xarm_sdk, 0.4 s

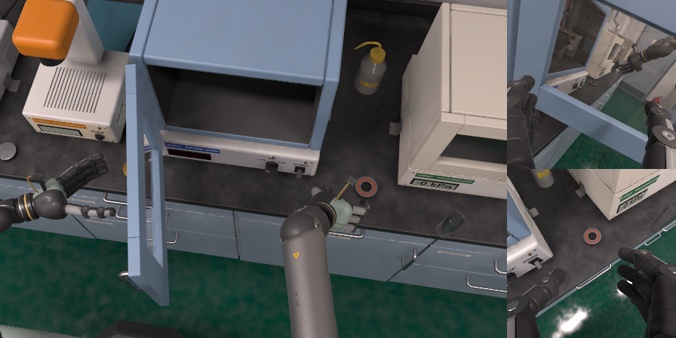R 530 -577 227, 55 -35 -76, -50 -86 4, 63, tips 0 -41 145, 23 40 147, 0 40 147, -23 39 147. L 463 -39 280, 45 -89 -7, -83 -45 32, 126, tips 0 76 145, 23 -74 147, 0 -74 147, -23 -74 147. Camera 93 -435 1378, 39 6 -92, 15 -99 0
right.set_servo_cartesian([529.8, -577.0, 226.7, 177.2, -40.3, -28.3])
right.set_gripper_position(426)
right.move_thumb(0.0, -41.4, 144.7)
right.move_index(23.0, 39.6, 146.5)
right.move_middle(0.0, 39.5, 146.7)
right.move_ring(-23.0, 39.4, 146.5)
left.set_servo_cartesian([462.8, -38.6, 279.7, 103.1, -70.8, 14.5])
left.set_gripper_position(850)
left.move_thumb(0.0, 75.8, 144.9)
left.move_index(23.0, -74.1, 146.5)
left.move_middle(0.0, -74.1, 146.5)
left.move_ring(-23.0, -74.1, 146.5)

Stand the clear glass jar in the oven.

right.set_servo_cartesian([539.9, -664.5, 173.6, 175.2, -45.7, -39.1])
right.set_gripper_position(430)
right.move_thumb(0.0, -41.7, 144.8)
right.move_index(23.0, 40.0, 146.6)
right.move_middle(0.0, 39.9, 146.7)
right.move_ring(-23.0, 39.8, 146.6)
left.set_servo_cartesian([462.6, -38.8, 279.7, 102.8, -70.9, 14.6])
